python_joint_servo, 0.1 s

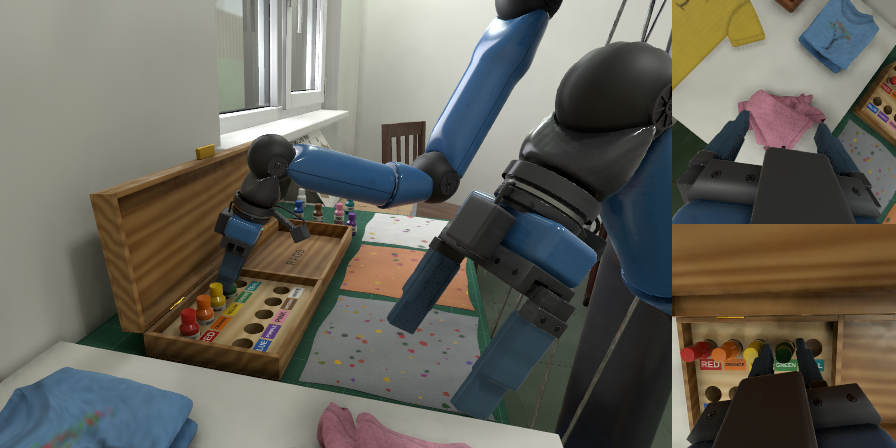R joints -7 21 84 -9 -88 27, 628 -183 57, 32 -12 -94, -35 -94 0, 34. L joints 9 3 132 5 -104 -7, 501 261 195, 52 0 -85, -1 -100 0, 94. Torso joints 640. Base. Camera 670 500 391, -30 -90 -33, -95 31 4
right.servo_j([-0.123, 0.365, 1.474, -0.157, -1.529, 0.465])
right.gripper.move(0.034)
left.servo_j([0.149, 0.061, 2.307, 0.083, -1.822, -0.115])
left.gripper.move(0.094)
torso.move(0.640)
base.move(0.000, 0.000, 0.000)

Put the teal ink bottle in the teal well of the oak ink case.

right.gripper.move(0.031)
base.move(0.000, 0.000, 0.001)
